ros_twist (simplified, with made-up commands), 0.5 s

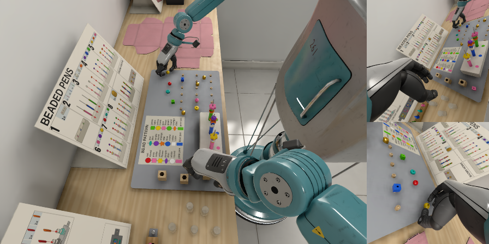R 538 -292 10, 0 0 -100, 76 65 0, 13, tips 18 27 106, 17 67 108, 6 43 74. L 392 250 212, 0 0 -100, -87 50 0, 31, tips 15 -24 124, 24 -69 126, 6 -70 125. Base. Camera 438 398 660, 2 -55 -84, -100 -3 -1

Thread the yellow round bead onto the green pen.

right_twist: {linear: {x: 0.000, y: 0.000, z: -0.006}, angular: {x: 0.00, y: 0.00, z: 0.00}}
right_gripper: {position: 0.006}
right_thumb: {thumb_x: 0.000, thumb_y: 0.009, thumb_z: 0.001}
right_index: {index_x: 0.002, index_y: -0.011, index_z: 0.000}
right_middle: {middle_x: 0.000, middle_y: 0.000, middle_z: 0.000}
left_twist: {linear: {x: 0.000, y: 0.000, z: 0.000}, angular: {x: 0.00, y: 0.00, z: 0.00}}
left_gripper: {position: 0.031}
left_thumb: {thumb_x: 0.000, thumb_y: 0.000, thumb_z: 0.000}
left_index: {index_x: 0.000, index_y: 0.000, index_z: 0.000}
left_middle: {middle_x: 0.000, middle_y: 0.000, middle_z: 0.000}
cmd_vel: {linear: {x: 0.000, y: 0.000}, angular: {z: 0.000}}
